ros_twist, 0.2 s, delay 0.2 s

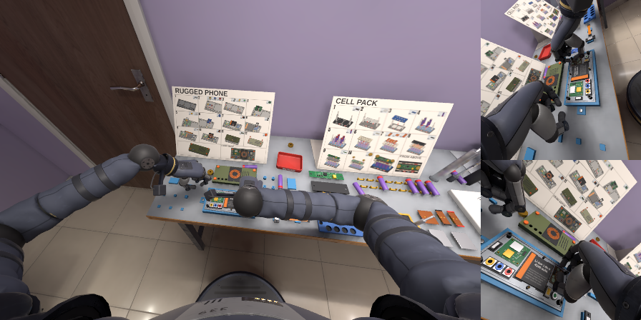R 430 -16 815, 5 -1 -100, 99 -12 5, 3, tips 17 33 106, 18 59 107, 6 43 73, -10 40 65, -21 39 59. L 452 155 842, 0 -1 -100, -40 92 0, 4, tips 18 -33 106, 18 -61 108, 6 -43 74, -10 -40 66, -21 -39 60. Base. Head 0 50. Camera 128 1 1378, 65 0 -76, 0 -100 0

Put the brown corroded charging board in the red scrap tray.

right_twist: {linear: {x: 0.000, y: 0.000, z: 0.000}, angular: {x: 0.00, y: 0.00, z: 0.00}}
right_gripper: {position: 0.005}
right_thumb: {thumb_x: 0.000, thumb_y: 0.000, thumb_z: 0.000}
right_index: {index_x: 0.000, index_y: 0.000, index_z: 0.000}
right_middle: {middle_x: 0.000, middle_y: 0.000, middle_z: 0.000}
right_ring: {ring_x: 0.000, ring_y: 0.000, ring_z: 0.000}
right_little: {little_x: 0.000, little_y: 0.000, little_z: 0.000}
left_twist: {linear: {x: 0.000, y: 0.000, z: 0.000}, angular: {x: 0.00, y: 0.00, z: 0.00}}
left_gripper: {position: 0.004}
left_thumb: {thumb_x: 0.000, thumb_y: 0.000, thumb_z: 0.000}
left_index: {index_x: 0.000, index_y: 0.000, index_z: 0.000}
left_middle: {middle_x: 0.000, middle_y: 0.000, middle_z: 0.000}
left_ring: {ring_x: 0.000, ring_y: 0.000, ring_z: 0.000}
left_little: {little_x: 0.000, little_y: 0.000, little_z: 0.000}
cmd_vel: {linear: {x: 0.000, y: 0.000}, angular: {z: 0.00}}
head: {pan: 0.00, tilt: 0.00}
